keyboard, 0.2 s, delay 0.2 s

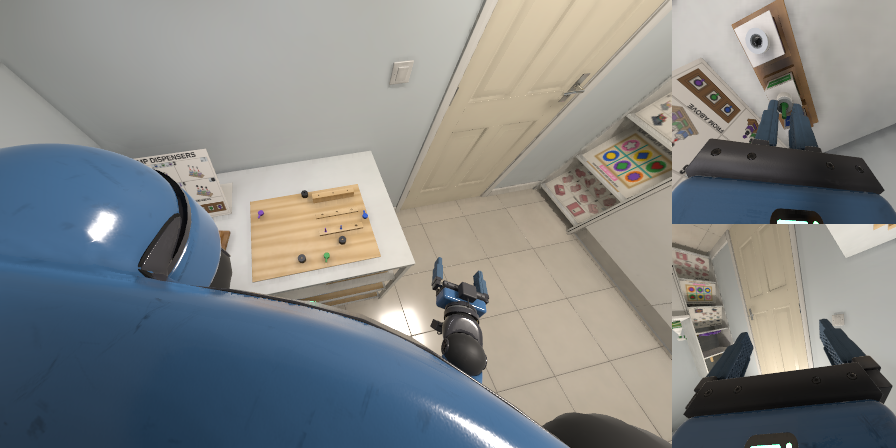R 331 593 184, 35 34 87, -93 0 37, 94. L -611 758 410, 0 100 0, -55 0 -84, 20. Base. Camera 908, 0 88 48, 100 0 0

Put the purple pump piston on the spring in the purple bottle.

L> d20 r23 w1 e3
